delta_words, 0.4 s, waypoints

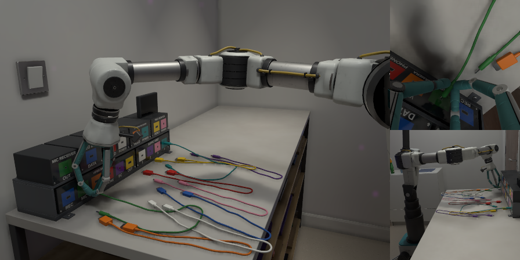R -263 349 735, -26 96 11, -34 2 -94, 3, tips 0 -15 198, 4 1 198, -4 2 199. Base. Camera 393, 0 25 97, 100 1 0

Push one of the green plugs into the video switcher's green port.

R left 9 down 1 away 5 tipaway 1 tipleft 2 open 13t500516494i478489489m523487488 B500500500
